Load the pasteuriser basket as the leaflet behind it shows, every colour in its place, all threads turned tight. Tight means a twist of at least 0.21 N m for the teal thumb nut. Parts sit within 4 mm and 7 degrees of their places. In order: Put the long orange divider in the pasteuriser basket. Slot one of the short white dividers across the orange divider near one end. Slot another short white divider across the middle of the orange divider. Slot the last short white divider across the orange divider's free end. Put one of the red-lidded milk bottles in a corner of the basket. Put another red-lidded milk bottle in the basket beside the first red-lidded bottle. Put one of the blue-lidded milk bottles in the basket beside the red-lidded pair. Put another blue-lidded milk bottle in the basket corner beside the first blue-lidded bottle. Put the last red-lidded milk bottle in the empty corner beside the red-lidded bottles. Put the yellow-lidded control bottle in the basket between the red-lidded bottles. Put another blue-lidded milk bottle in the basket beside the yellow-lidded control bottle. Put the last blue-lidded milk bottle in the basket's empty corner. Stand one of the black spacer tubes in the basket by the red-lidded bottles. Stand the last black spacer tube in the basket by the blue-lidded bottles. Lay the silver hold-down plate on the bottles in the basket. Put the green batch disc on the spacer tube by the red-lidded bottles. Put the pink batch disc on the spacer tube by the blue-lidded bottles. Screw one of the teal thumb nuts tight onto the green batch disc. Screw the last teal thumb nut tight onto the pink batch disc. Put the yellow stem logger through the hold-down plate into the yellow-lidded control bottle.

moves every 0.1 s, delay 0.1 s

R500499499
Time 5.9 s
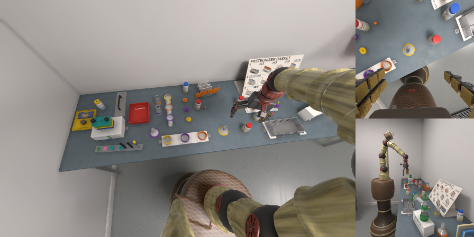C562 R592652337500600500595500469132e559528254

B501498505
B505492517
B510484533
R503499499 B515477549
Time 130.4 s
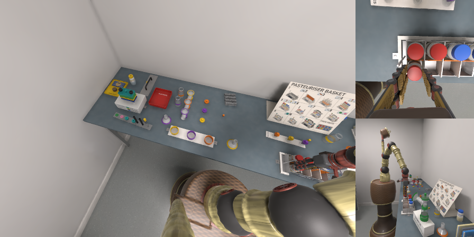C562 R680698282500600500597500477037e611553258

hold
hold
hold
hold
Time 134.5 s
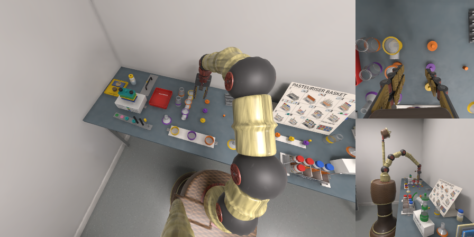C562 R539687403501600499597499477052e546562313

R456500537
R456499537
R460499534
R465499530
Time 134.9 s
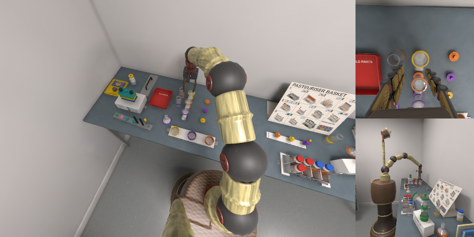C562 R521688418501600499597499477052e537574323

R474499522
R482499514
R491498506
hold
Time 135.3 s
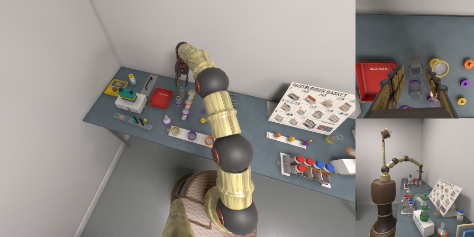C562 R509688428501600499597499477052e531584330

hold
hold
hold
hold
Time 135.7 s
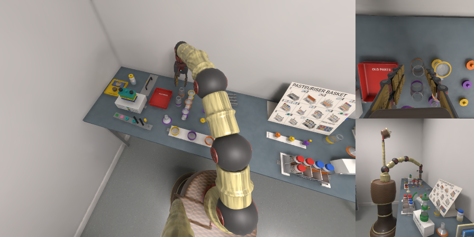C562 R508688429500600500597500477052e531585330

R502498498
R503498497
hold
hold
hold
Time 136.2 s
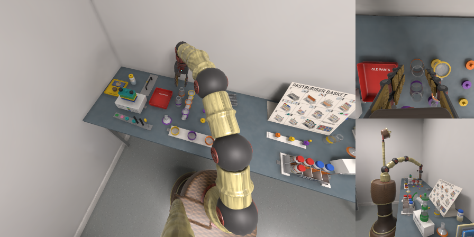C562 R509688429500600500597500477052e531584330

hold
B500503500
B500509500
B500516500
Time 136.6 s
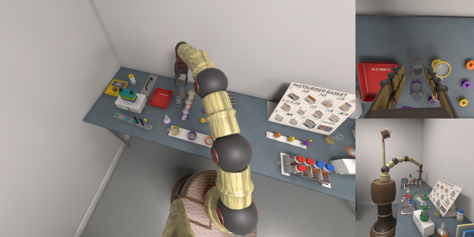C562 R508688429500600500597500477052e531585330

B499523500
B499530500
B499537500
B500542500
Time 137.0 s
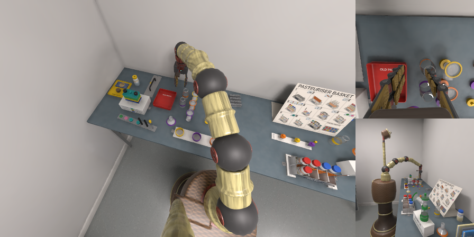C562 R508688429500600500597500477052e532585330

B499547500
B499552499
B499556499
B499559500
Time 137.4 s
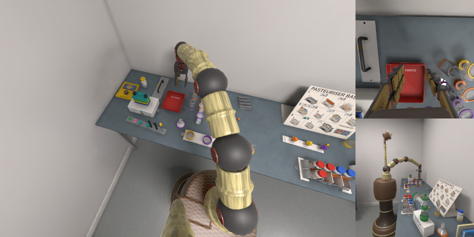C562 R508688429500600500597500477052e533585330

B499561500
B499563500
B499563500
B499563500
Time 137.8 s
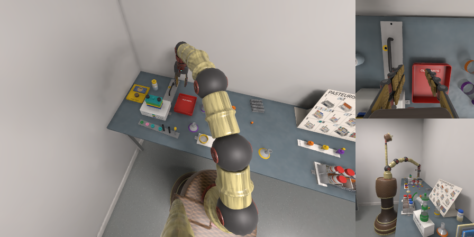C562 R509688429500600500597500477052e534585329

B499562500
B499560500
B499557499
B499553499
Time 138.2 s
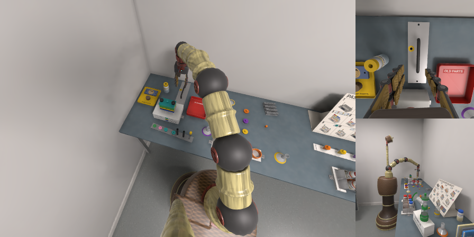C562 R509688429500600500597500477052e534584329

B499548500
B499543500
B499538500
B499532500
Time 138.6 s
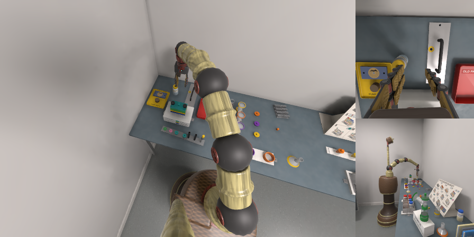C562 R509688428500600500597500477052e534584329

B500525500
B500518500
B500511500
hold
